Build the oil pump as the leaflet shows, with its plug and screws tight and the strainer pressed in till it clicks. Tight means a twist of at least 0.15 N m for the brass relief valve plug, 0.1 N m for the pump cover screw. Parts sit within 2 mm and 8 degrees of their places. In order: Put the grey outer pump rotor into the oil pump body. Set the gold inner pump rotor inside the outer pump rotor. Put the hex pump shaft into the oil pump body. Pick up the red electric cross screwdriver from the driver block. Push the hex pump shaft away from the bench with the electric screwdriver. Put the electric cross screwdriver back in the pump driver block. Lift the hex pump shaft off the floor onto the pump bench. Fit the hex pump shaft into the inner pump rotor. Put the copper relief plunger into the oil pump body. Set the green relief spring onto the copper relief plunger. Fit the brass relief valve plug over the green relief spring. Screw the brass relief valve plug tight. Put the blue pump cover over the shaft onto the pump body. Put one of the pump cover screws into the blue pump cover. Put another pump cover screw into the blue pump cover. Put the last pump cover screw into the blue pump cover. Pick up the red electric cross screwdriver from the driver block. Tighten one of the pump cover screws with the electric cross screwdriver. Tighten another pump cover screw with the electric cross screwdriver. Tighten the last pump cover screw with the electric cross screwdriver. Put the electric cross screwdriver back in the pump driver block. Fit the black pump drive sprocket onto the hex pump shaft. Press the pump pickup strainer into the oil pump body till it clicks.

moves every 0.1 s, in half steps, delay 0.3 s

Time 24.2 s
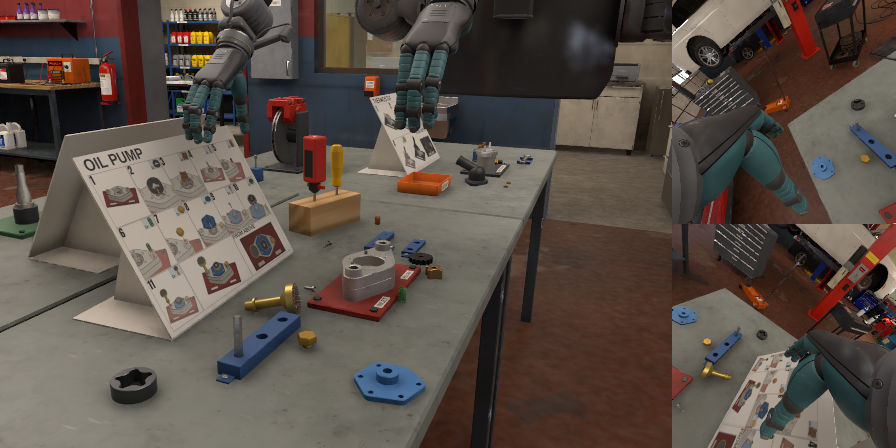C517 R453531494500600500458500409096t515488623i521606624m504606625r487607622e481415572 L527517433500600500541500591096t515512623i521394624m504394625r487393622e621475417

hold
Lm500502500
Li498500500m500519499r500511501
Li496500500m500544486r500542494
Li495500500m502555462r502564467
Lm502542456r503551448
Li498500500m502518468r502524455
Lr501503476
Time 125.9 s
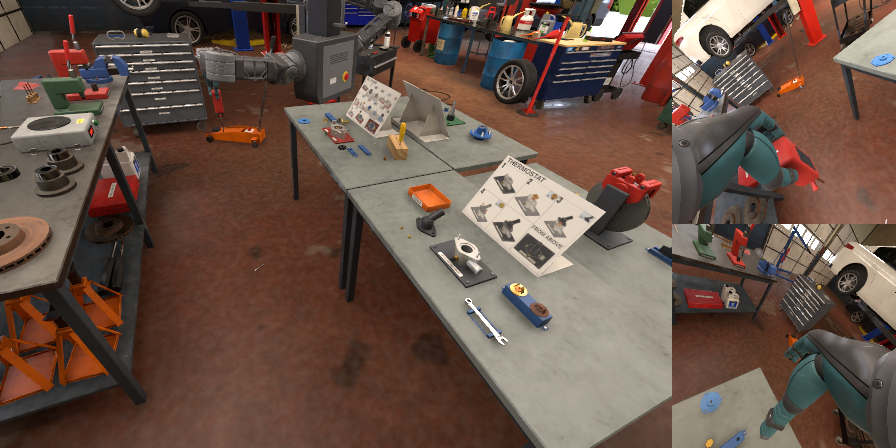C539 R469570810500600499418500558096t515488623i521606624m504606625r487607622e571542764 L349626666500600500533500406036t516479624i522428625m505428626r488436622e394568562

hold
hold
hold
L500520497500502500500
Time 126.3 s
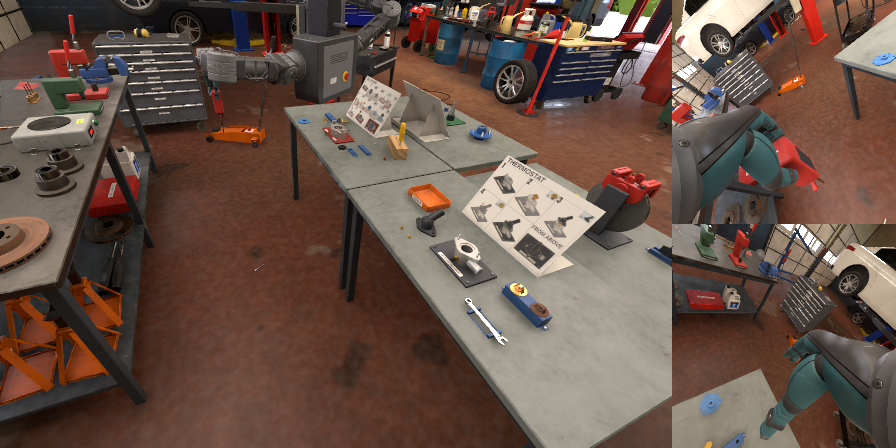C539 R468570811500600499418500557096t515488623i521606624m504606625r487607622e570542765 L350627665500600499534500406036t516479624i522428625m505428626r488436622e395568561

L499546496500504500500
L499576493500506500500
L497592491500506500500
L499606490500508500500
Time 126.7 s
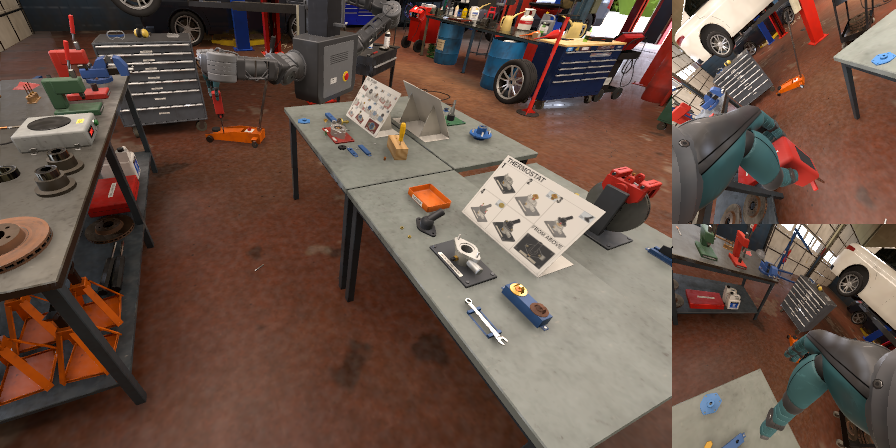C539 R468570811500600499418500557096t515488623i521606624m504606625r487607622e570542765 L350629665500600499533499406036t516479624i522428625m505428626r488436622e395569561

L499612490500508500500
L499614490500510500500
L499614490500510500500
L499612490500508500500
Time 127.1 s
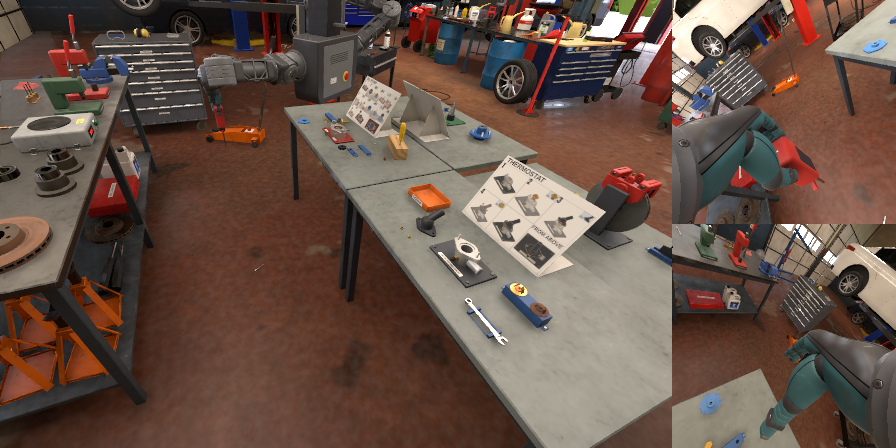C539 R468570811500600499418500557096t515488623i521606624m504606625r487607622e570542765 L350646664500600499529500404036t516479624i522428625m505428626r488436622e393573562

L499612487500508500500
L499612487500508500500
L497614489501508501500
L500614489501506501500
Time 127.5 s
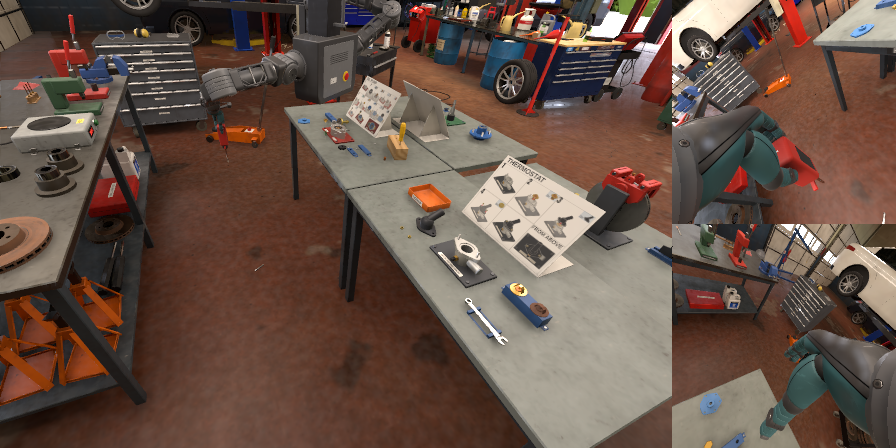C539 R468570811500600499418500557096t515488623i521606624m504606625r487607622e570542765 L349672661500600500522500403036t516479624i522428625m505428626r488436622e389585564

L505612487499504501500
L509610486
L510610485500498500500
L516610482501494501500
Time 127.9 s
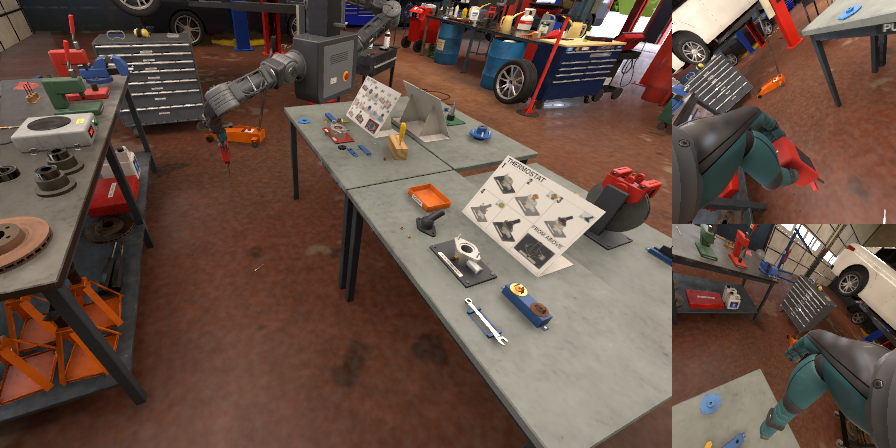C539 R468570811500600500418500557096t515488623i521606624m504606625r487607622e570542765 L349695659500600500517500402036t516479624i522428625m505428626r488436622e388599567

L519608479500492500500
L525608477500488500500
L526606478500484500500
L532608475499482501500
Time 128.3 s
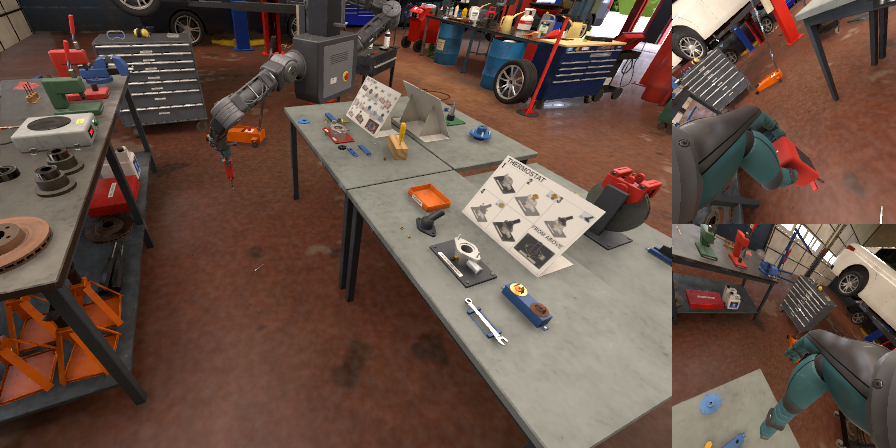C539 R468570811500600500418500557096t515488623i521606624m504606625r487607622e570542765 L352718656500600500519500402036t516479624i522428625m505428626r488436622e390613570

L533606474499482501500
L532606472501480501500
L530606474501480501500
L532608475499480501500
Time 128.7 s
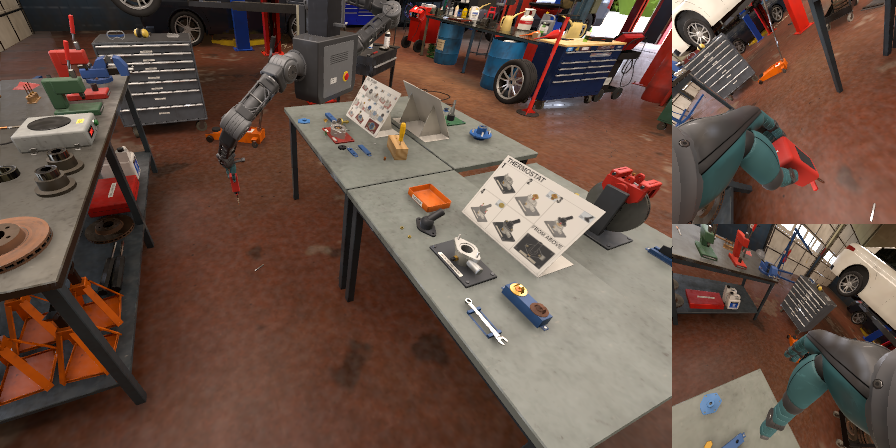C539 R468570811500600500418500557096t515488623i521606624m504606625r487607622e570542765 L357737652501600500528500404036t516479624i522428625m505428625r488436622e395626574

L532606475499480501500t503461485m499515494r501501499
L529596475499482501500
L526584475500484500500
L519564482500488500500i498525492r501504499
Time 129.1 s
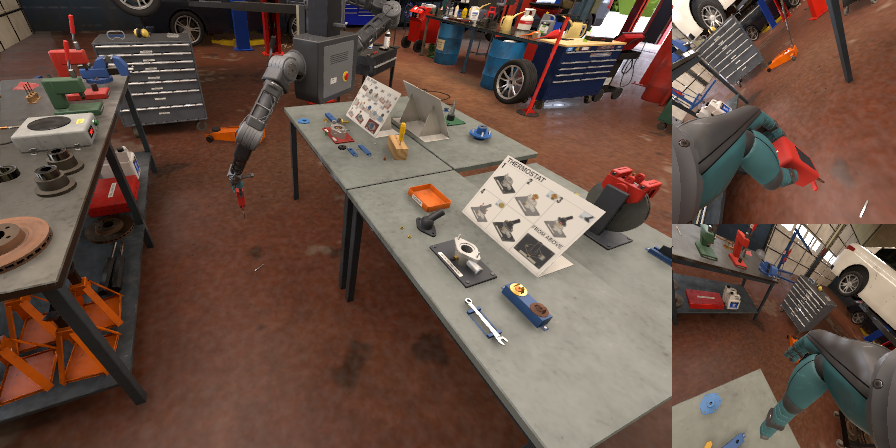C539 R468570811500600499418500557096t515488623i521606624m504606625r487607622e570542765 L364759647500600500541500409036t516479624i522428625m505428625r488436622e406641580

L512544489499492501500
L506522494499496501500
Lt502461485m501514495r501501500
hold
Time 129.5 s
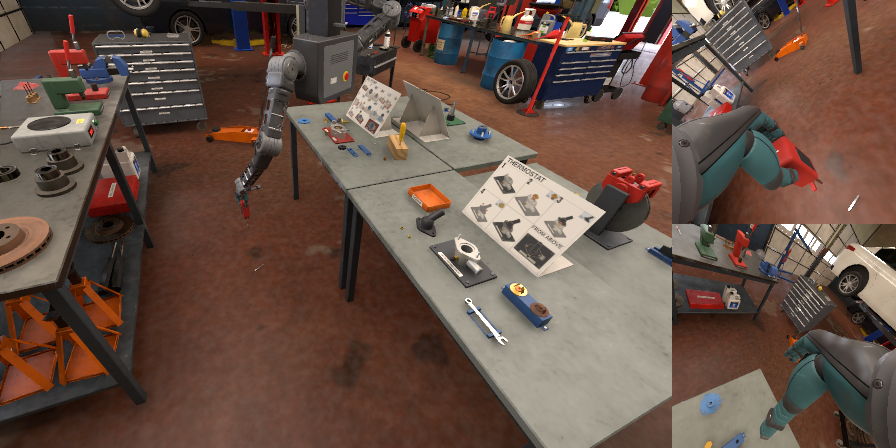C539 R468570811500600500418500557096t515488623i521606624m504606625r487607622e570542765 L370778642501600501552500415035t516479624i521429625m504428625r488436621e423656593

hold
hold
L500500500
R500504500 L500504500e497504500
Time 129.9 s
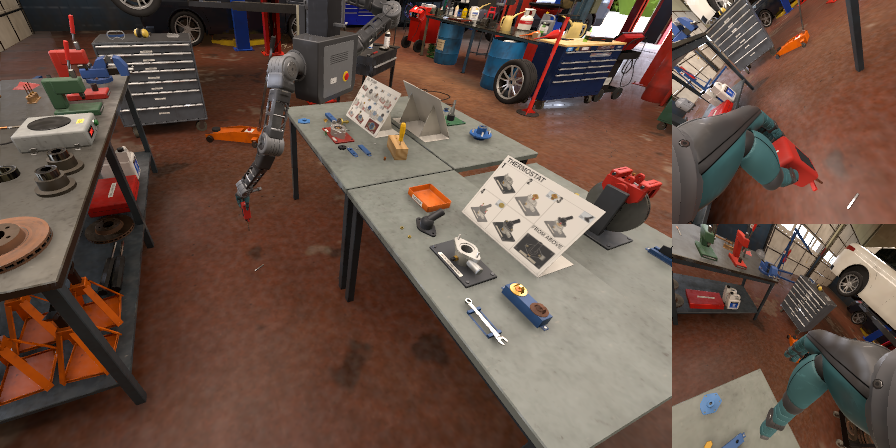C539 R468570811500600499418500557096t515488623i521606624m504606625r487607622e570542765 L370780642500600500553500415035t516479624i520429625m504428625r488437621e425658597

R500512500e500512500 L500510500e497510497
R500522500e500522500 L499518501e497518494
R500530500e500530500 L499528499e500528494
R500538500e500538500 L500536500t501461485r501500500e499538496
R500546500e500544500 L500544500e501544501
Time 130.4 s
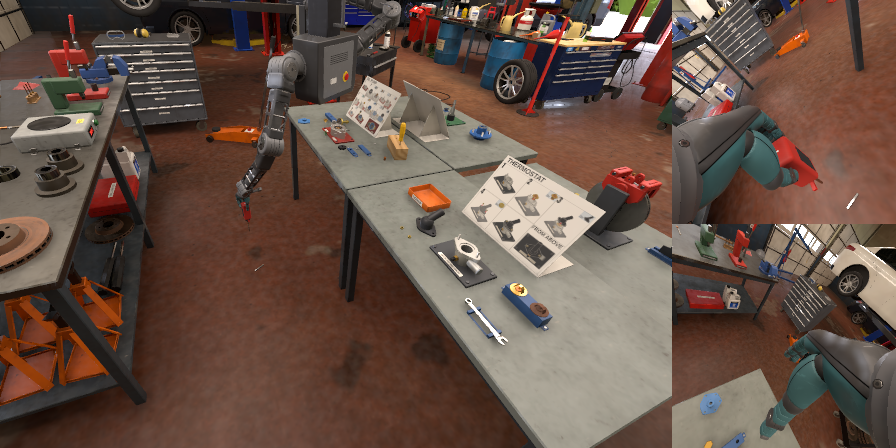C539 R468571811500600500418500557096t515488623i521606624m504606625r487607622e570543765 L370781642500600500553500415035t516479624i520429625m504428625r488437621e425658597

R500552500e501548501 L500552500e501550510
R500554500e501548501 L497554500e501552513
R500552500e500548500 L499550501r501502499e500548506
R499546499e500546500 L500544500e500546497
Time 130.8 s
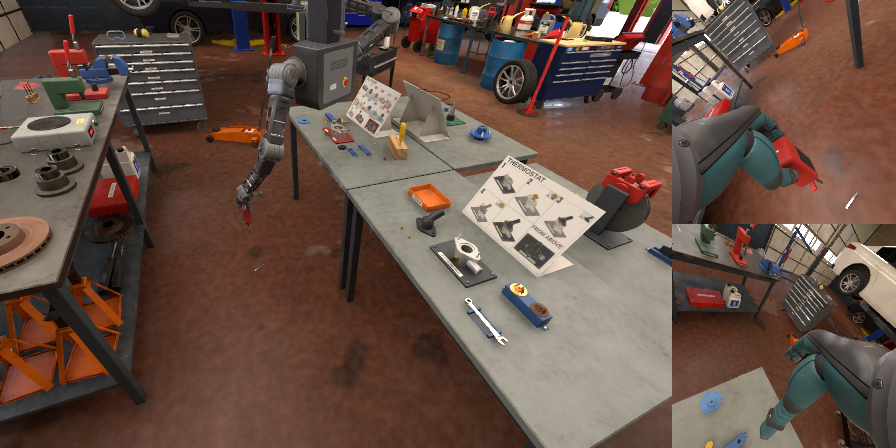C539 R468579811500600499418500557096t515488623i521606624m504606625r487607622e570550765 L370788642500600500553500415035t515479624i520429625m504428625r488436621e425666597

R499548499e500546500 L500546497e500546500
R500544500e500544500 L500544497r501503499e500544497
R500546500e500544500 L499544501e500544500
R500542500e500544500 L500540500e500542494
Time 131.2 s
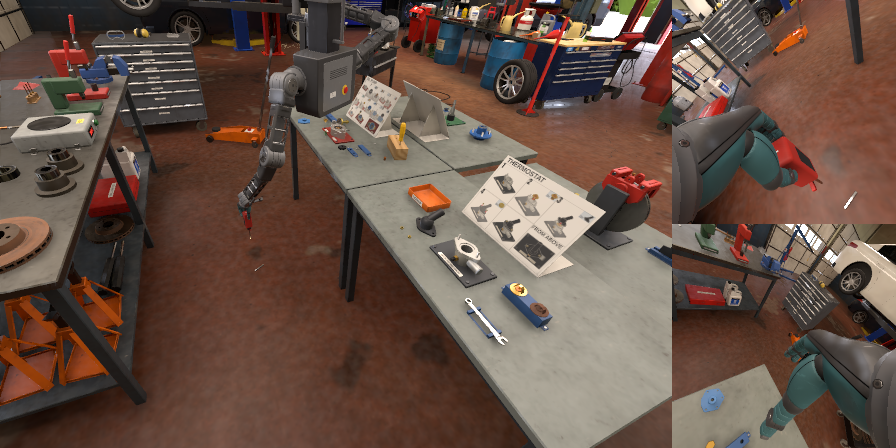C539 R468589811500600500418500557096t515488623i521606624m504606625r487607622e571560765 L370798642500600500553500415035t515479624i520429625m504428625r488436621e425676599

R500546500e500544500 L500544500e500544500
R500542500e500544500 L499542499e500544497
R500546500e500546500 L499544501e500546500
R500544500e500546500 L499542499e502544496
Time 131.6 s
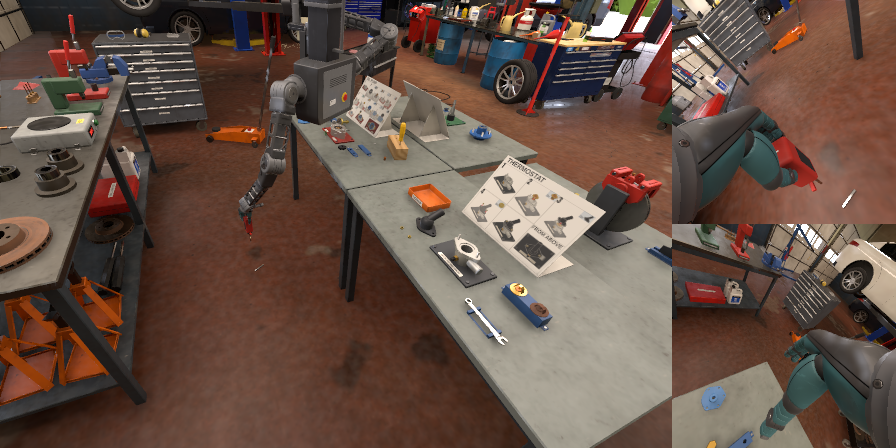C539 R468598811500600499418500557096t515488623i521606624m504606625r487607622e571569765 L370808642500600500553500415035t515479624i520429625m504428625r488436621e425685599

R500544500e500544500 L499542499e500542494
R500544500e500544500 L499544499e500544497
R500548500e500546500 L500546500e500546500
R500546500e500546500 L500544500e500544497
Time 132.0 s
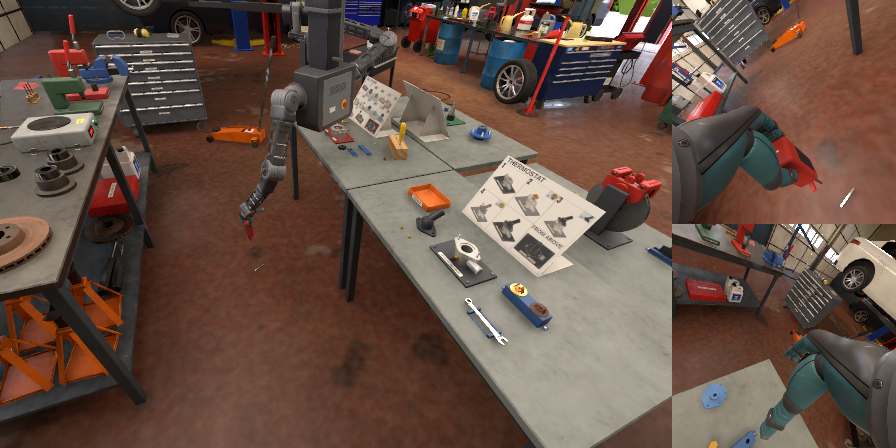C539 R468607811500600499418500557096t515488623i521606624m504606625r487607622e571578765 L370817642500600500553500415035t515479624i520429625m504428625r488436621e425694599

R500544500e500544500 L500544500e500544497
R499544499e500544500 L499544499e500544497
R499546499e500546500 L500544500e501546499
R500544500e499546501 L499542501e502544496
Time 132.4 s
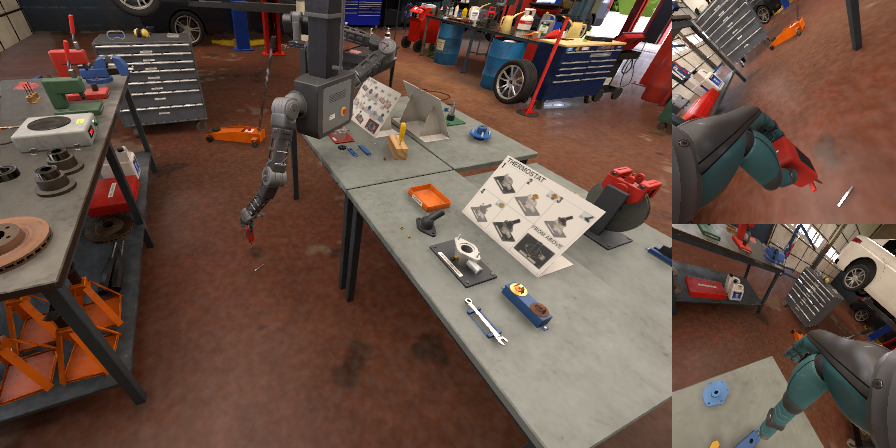C539 R468616811500600499418500557096t515488623i521606624m504606625r487607622e571587765 L370826642500600500553500415035t515479624i520429625m504428625r488436621e425703599

R500546500e500546500 L500544500e500544497
R500546500e500546500 L499544499e499544499
R500544500e500544500 L499544499e500544497
R500544500e499546501 L497542500e500544494
